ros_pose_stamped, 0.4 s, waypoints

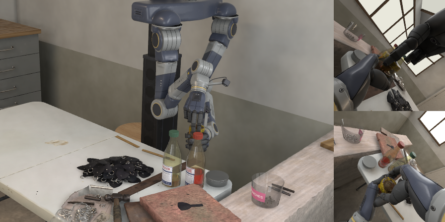R 364 -333 153, 0 0 -100, 47 -88 0, 51, tips 19 14 124, 24 79 125, 6 81 125, -10 42 56, -22 41 51. L 346 -379 114, -26 -96 8, -96 25 -13, 2, tips 25 -49 106, 21 -89 127, 5 -44 105, -12 -46 108, -20 -36 101. Camera 1395 -1744 859, -60 72 -35, 75 66 5
right_pose: {position: {x: 0.3637, y: -0.3325, z: 0.1526}, orientation: {x: -0.970, y: -0.243, z: -0.001, w: 0.002}}
right_gripper: {position: 0.0505}
right_thumb: {thumb_x: 0.0191, thumb_y: 0.0141, thumb_z: 0.1245}
right_index: {index_x: 0.0241, index_y: 0.0787, index_z: 0.1252}
right_middle: {middle_x: 0.0064, middle_y: 0.0806, middle_z: 0.1247}
right_ring: {ring_x: -0.0103, ring_y: 0.0421, ring_z: 0.0559}
right_little: {little_x: -0.0218, little_y: 0.0414, little_z: 0.0512}
left_pose: {position: {x: 0.3456, y: -0.3788, z: 0.1139}, orientation: {x: 0.378, y: -0.565, z: 0.483, w: 0.552}}
left_gripper: {position: 0.0019}
left_thumb: {thumb_x: 0.0248, thumb_y: -0.0492, thumb_z: 0.1064}
left_index: {index_x: 0.0211, index_y: -0.0888, index_z: 0.1267}
left_middle: {middle_x: 0.0049, middle_y: -0.0435, middle_z: 0.1048}
left_ring: {ring_x: -0.0116, ring_y: -0.0458, ring_z: 0.1078}
left_little: {little_x: -0.0198, little_y: -0.0357, little_z: 0.1010}

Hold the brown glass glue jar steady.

right_pose: {position: {x: 0.3665, y: -0.3309, z: 0.1527}, orientation: {x: -0.963, y: -0.271, z: 0.001, w: 0.002}}
right_gripper: {position: 0.0362}
right_thumb: {thumb_x: 0.0202, thumb_y: 0.0638, thumb_z: 0.1051}
right_index: {index_x: 0.0211, index_y: 0.0511, index_z: 0.1181}
right_middle: {middle_x: 0.0054, middle_y: 0.0566, middle_z: 0.1177}
right_ring: {ring_x: -0.0105, ring_y: 0.0424, ring_z: 0.0556}
right_little: {little_x: -0.0214, little_y: 0.0414, little_z: 0.0511}
left_pose: {position: {x: 0.3469, y: -0.3774, z: 0.1139}, orientation: {x: 0.379, y: -0.565, z: 0.480, w: 0.554}}
left_gripper: {position: 0.0000}
left_thumb: {thumb_x: 0.0252, thumb_y: -0.0770, thumb_z: 0.0781}
left_index: {index_x: 0.0194, index_y: -0.0855, index_z: 0.1256}
left_middle: {middle_x: 0.0044, middle_y: -0.0374, middle_z: 0.1000}
left_ring: {ring_x: -0.0098, ring_y: -0.0400, ring_z: 0.1051}
left_little: {little_x: -0.0167, little_y: -0.0351, little_z: 0.1002}
